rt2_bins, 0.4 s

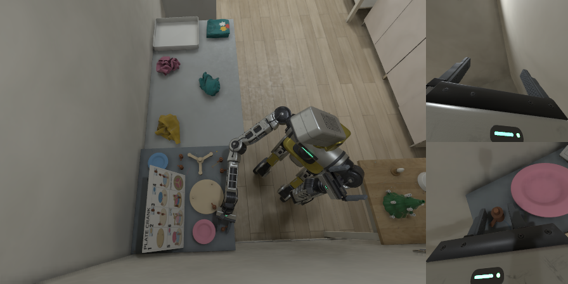R 674 -12 896, 65 45 -61, 57 -82 1, 46. L 222 179 1440, -19 31 93, 19 94 -28, 110. Base. Camera 691 -27 2233, -23 -30 -93, -75 66 -3

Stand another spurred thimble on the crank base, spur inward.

0 128 128 128 128 128 128 254 128 128 128 128 128 128 0 128 128 128
